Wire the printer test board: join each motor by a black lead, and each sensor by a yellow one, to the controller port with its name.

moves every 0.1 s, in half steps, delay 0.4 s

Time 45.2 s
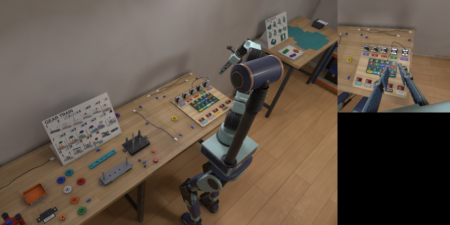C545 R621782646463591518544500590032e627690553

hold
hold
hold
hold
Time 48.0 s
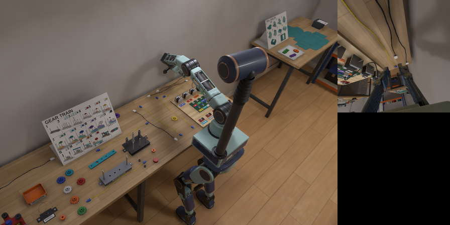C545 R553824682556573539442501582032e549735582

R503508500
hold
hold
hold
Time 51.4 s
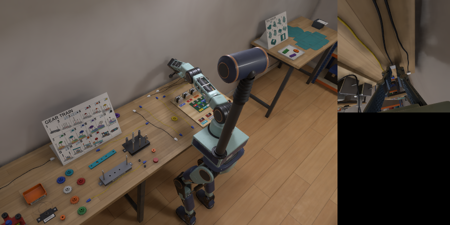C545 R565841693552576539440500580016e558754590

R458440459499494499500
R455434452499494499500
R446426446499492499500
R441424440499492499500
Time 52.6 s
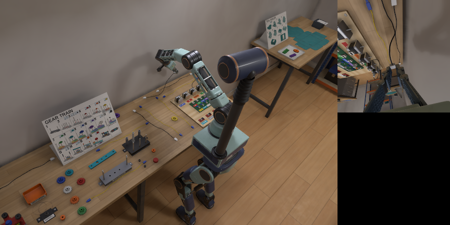C545 R533799662545575548427500568016e545707563

R443412439499488501500
R448410442496488501500
R456410445494488502500
R469412447494492502500
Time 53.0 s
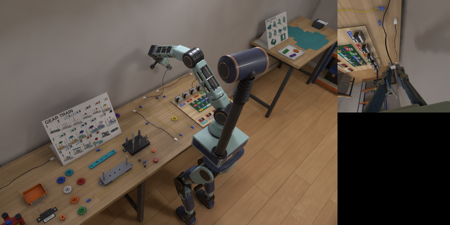C545 R518781648541575552421500562016e545696551

R485416447493498504500
R502422448491502505500
R520428447490508506500
R534434445490514506500
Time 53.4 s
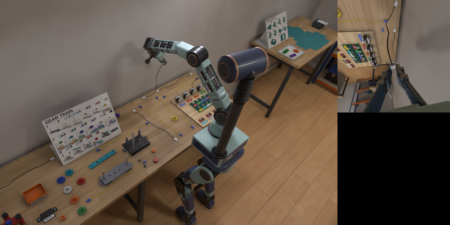C545 R509764637536577553417500555016e548690544

R543444443490518506500
R549452443490518506500
R555464448491520505500
R557476452491524505500
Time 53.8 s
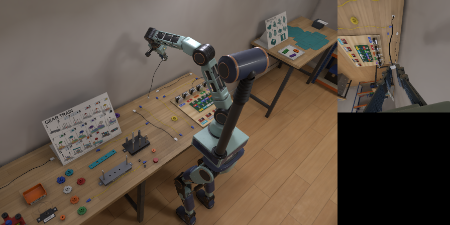C545 R511745624533582546419500559016e557682537

R552486459493524504500
R547490463494522502500
R539494468494516502500
R529496472497512503500
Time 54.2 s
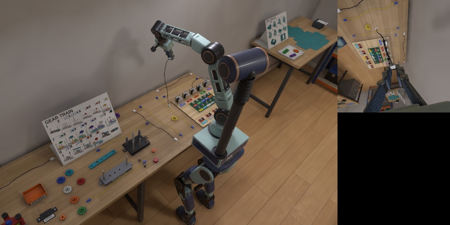C545 R522737612535587536429499570016e566675531

R520498480
R509498486499502501500
hold
hold
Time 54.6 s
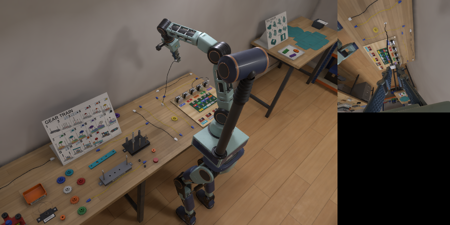C545 R530735606536589529437500578016e571673528

hold
hold
hold
hold
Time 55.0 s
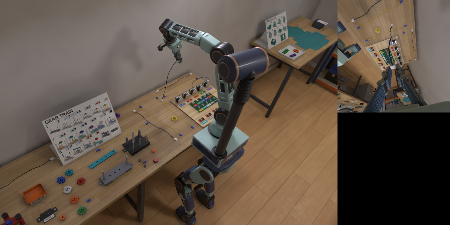C545 R532735603536589527439500579016e574672526

hold
hold
hold
hold
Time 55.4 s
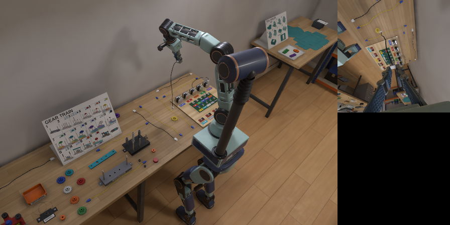C545 R532735603536589527439500579016e573672526

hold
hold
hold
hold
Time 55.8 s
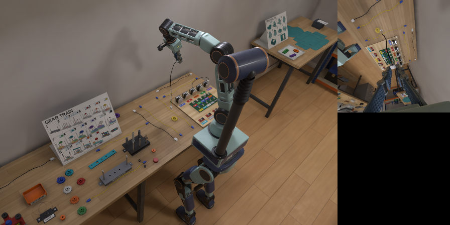C545 R532735603536589528439500579016e573672526

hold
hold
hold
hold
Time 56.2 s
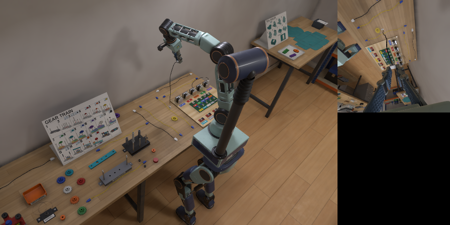C545 R532735603536589528439500579016e573672526

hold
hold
R496500501499502501500
R491500502
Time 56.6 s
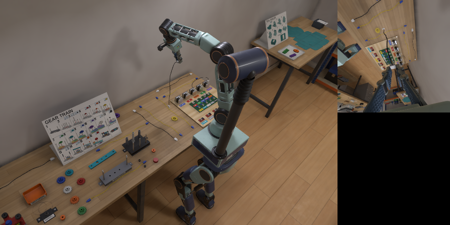C545 R532735603536589528439500579016e573672526

R480502502497500503500
R469504501495496507500
R458508498492496509500
R451512496489496512500
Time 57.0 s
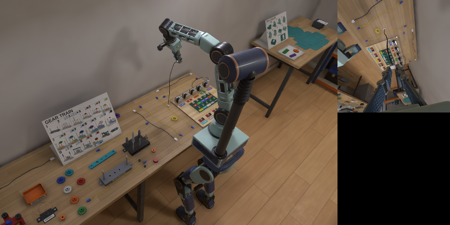C545 R531735603536590527440500580016e573672527

R448520496488500516500
R451530496486504518500
R453538496486510520500
R454548493485514522500
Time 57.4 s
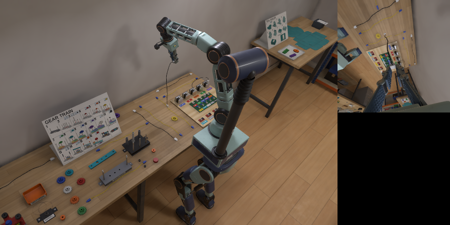C545 R524736603531592523438501579016e570673529

R461558492484520525500
R469568493483524526500
R486574496486530526500
R503578500489536526500
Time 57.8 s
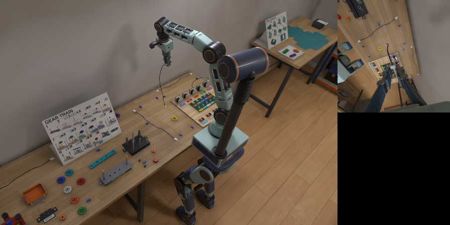C545 R512745602517598511443500582016e565677535

R524578508490542525500
R542578517493546525500
R555578526494548524500
R563574532497548524500
